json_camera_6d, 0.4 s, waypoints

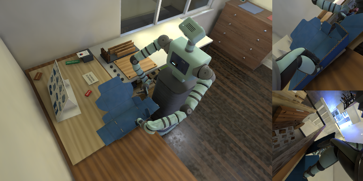R 44 55 1549, -71 40 -58, 66 66 -37, 81, tips 13 -9 104, 18 87 105, 4 88 105. L 22 271 1294, -16 53 83, 63 71 -33, 0, tips 12 -34 102, 17 -44 103, 1 -46 105. Base. Camera 2050, 9 -61 -79
{"right": {"position": [0.044, 0.055, 1.549], "rotation": [-0.234, 0.642, 0.730, 0.660, 0.656, -0.365], "gripper": 0.081, "thumb": [0.013, -0.009, 0.104], "index": [0.018, 0.087, 0.105], "middle": [0.004, 0.088, 0.105]}, "left": {"position": [0.022, 0.271, 1.294], "rotation": [0.763, -0.470, 0.445, 0.627, 0.706, -0.330], "gripper": 0.000, "thumb": [0.012, -0.034, 0.102], "index": [0.017, -0.044, 0.103], "middle": [0.001, -0.046, 0.105]}, "base": [0.000, 0.000, 0.000]}

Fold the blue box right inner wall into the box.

{"right": {"position": [0.087, 0.116, 1.522], "rotation": [-0.217, 0.654, 0.725, 0.768, 0.572, -0.287], "gripper": 0.081, "thumb": [0.013, -0.009, 0.104], "index": [0.018, 0.087, 0.105], "middle": [0.004, 0.087, 0.105]}, "left": {"position": [0.022, 0.275, 1.297], "rotation": [0.760, -0.475, 0.445, 0.633, 0.698, -0.336], "gripper": 0.000, "thumb": [0.019, -0.068, 0.079], "index": [0.016, -0.030, 0.095], "middle": [0.004, -0.033, 0.098]}, "base": [0.000, 0.000, 0.000]}
